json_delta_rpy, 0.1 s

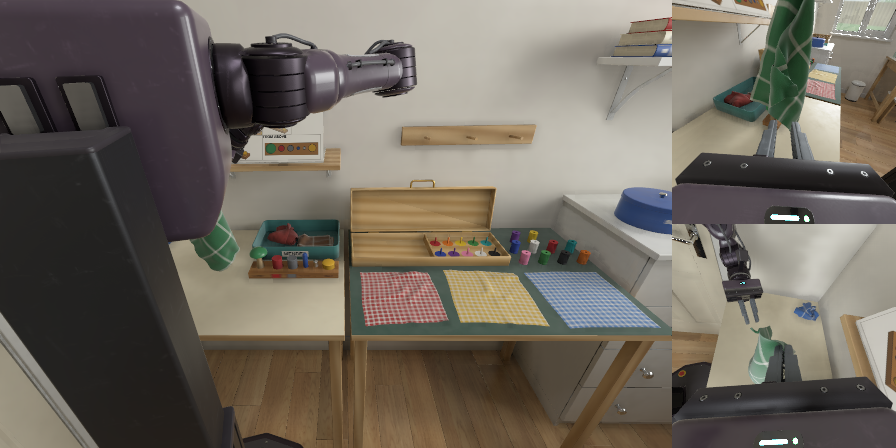R 451 -33 1214, 37 64 -67, 93 -20 32, 2. L 437 136 1039, 12 -95 -30, -99 -12 0, 19. Base. Camera -431 -201 1482, 86 -19 -48, -22 -97 -2

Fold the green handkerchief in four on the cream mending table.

{"right": {"grip": 0.00}, "left": {"position": {"x": -0.3, "y": 0.5, "z": 0.2}, "grip": 0.22}}
